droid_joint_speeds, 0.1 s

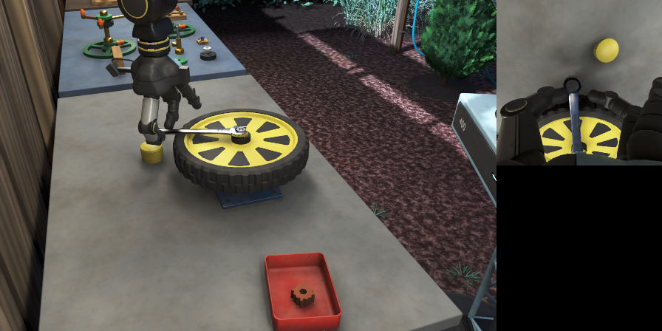R joints -13 41 -23 94 19 49 79, 775 -34 108, 0 -1 -100, -11 -99 1, 30, tips 0 -28 158, 30 125 157, 0 25 160, -30 125 157. Torso joints 499. Camera 497 766 563, 10 -83 -54, -99 -12 0

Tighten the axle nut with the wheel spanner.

[0.07, 0.00, -0.08, 0.03, 0.14, 0.02, 0.25, 0.90, 0.000, 0.000, 0.000, 0.000, 0.000, 0.000, 0.000, 0.000, 0.000, 0.000, 0.000, 0.000, 0.000]
